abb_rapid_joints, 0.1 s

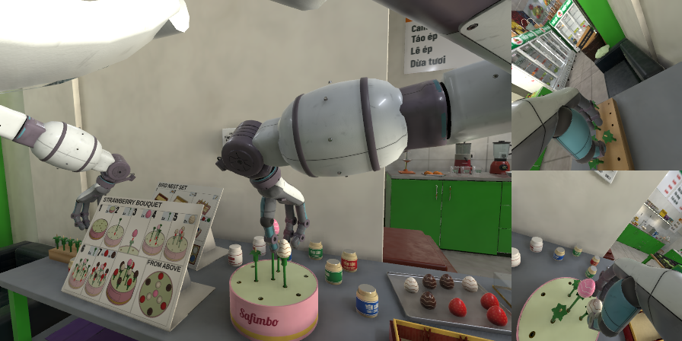R joints 96 47 -99 129 41 -96 113, 580 -140 196, 1 2 -100, 88 -48 0, 33, tips 21 30 152, 34 82 154, 9 85 154. L joints 109 58 -123 73 74 -90 121, 664 659 132, -16 -5 -99, 26 -96 1, 31, tips 21 -32 153, 34 -84 155, 9 -84 155. Torso joints 533. Base. Camera 34 -296 417, 92 37 -9, 37 -93 -2
T_ROB_R: MoveAbsJ [96.4,46.6,-99.1,128.8,41.4,-95.8,113.5], vmax, fine, tool0;
T_ROB_R: g_MoveTo 32.9;
T_ROB_R: Set_thumb [21.2,30.2,152.5];
T_ROB_R: Set_index [34.0,82.2,154.3];
T_ROB_R: Set_middle [9.0,84.7,153.7];
T_ROB_L: MoveAbsJ [109.3,58.0,-122.7,73.4,73.7,-89.6,120.7], vmax, fine, tool0;
T_ROB_L: g_MoveTo 31.4;
T_ROB_L: Set_thumb [20.9,-32.1,153.5];
T_ROB_L: Set_index [33.7,-83.6,154.7];
T_ROB_L: Set_middle [8.8,-84.2,154.8];
Set_torso [532.9];
Set_base [0.0,0.0,0.0];

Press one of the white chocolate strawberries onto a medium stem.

T_ROB_R: MoveAbsJ [97.6,47.1,-97.6,129.4,43.4,-96.7,112.4], vmax, fine, tool0;
T_ROB_R: g_MoveTo 46.1;
T_ROB_R: Set_thumb [21.3,24.5,152.3];
T_ROB_R: Set_index [34.1,90.3,154.3];
T_ROB_R: Set_middle [8.9,91.5,153.8];
T_ROB_L: MoveAbsJ [109.3,57.9,-122.7,73.3,73.7,-89.5,120.7], vmax, fine, tool0;
T_ROB_L: g_MoveTo 31.3;
T_ROB_L: Set_thumb [21.0,-32.2,153.5];
T_ROB_L: Set_index [33.7,-83.2,154.9];
T_ROB_L: Set_middle [8.8,-84.4,154.8];
Set_base [0.0,0.1,0.0];
